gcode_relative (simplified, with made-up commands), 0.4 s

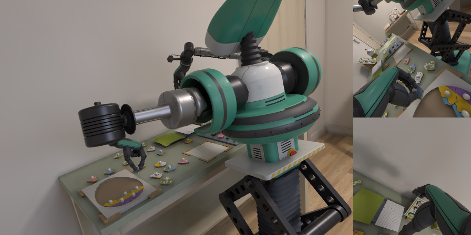R 604 -47 1122, 0 0 -100, 100 0 0, 96, tips 15 -12 123, 21 106 124, 4 106 125, -13 107 122, -28 104 102. L 325 372 921, 1 0 -100, 5 100 0, 6, tips 15 -37 124, 24 -57 125, 6 -57 126, -10 -41 61, -22 -40 55. Base. Camera -553 618 1354, 85 -44 -28, -50 -85 -17

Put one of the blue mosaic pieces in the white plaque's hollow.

T2 G91 G1 X-26.2 Y28.0 Z-15.6 A0.1 B0.1 C-28.4 S0.0
